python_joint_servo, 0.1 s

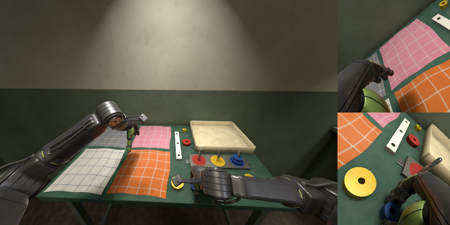R joints 70 39 -81 132 -142 95 -94, 410 -96 820, 0 1 -100, 100 1 0, 24, tips 16 27 124, 24 66 125, 6 65 126, -10 42 56, -22 41 51. L joints 73 41 -51 107 53 -98 49, 535 190 952, 0 0 -100, -100 0 0, 96, tips 15 12 123, 21 -106 124, 4 -106 125, -13 -107 122, -28 -104 102. Torso joints 309. Base. Camera 114 4 1310, 90 3 -44, 4 -100 0
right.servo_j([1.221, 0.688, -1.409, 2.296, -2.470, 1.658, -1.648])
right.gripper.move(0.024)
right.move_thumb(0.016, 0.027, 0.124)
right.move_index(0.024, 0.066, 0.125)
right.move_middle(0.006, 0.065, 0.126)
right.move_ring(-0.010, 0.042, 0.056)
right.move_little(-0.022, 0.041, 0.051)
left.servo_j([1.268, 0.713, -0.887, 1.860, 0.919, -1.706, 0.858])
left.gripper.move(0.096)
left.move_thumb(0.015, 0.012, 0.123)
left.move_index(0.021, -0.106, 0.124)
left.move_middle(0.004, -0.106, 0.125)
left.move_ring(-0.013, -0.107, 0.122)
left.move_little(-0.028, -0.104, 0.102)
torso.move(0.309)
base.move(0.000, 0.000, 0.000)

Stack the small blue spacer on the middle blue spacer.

right.servo_j([1.254, 0.690, -1.379, 2.306, -2.419, 1.682, -1.656])
right.gripper.move(0.009)
right.move_thumb(0.017, 0.045, 0.119)
right.move_index(0.023, 0.058, 0.123)
right.move_middle(0.006, 0.056, 0.122)
right.move_ring(-0.010, 0.043, 0.056)
right.move_little(-0.021, 0.041, 0.051)
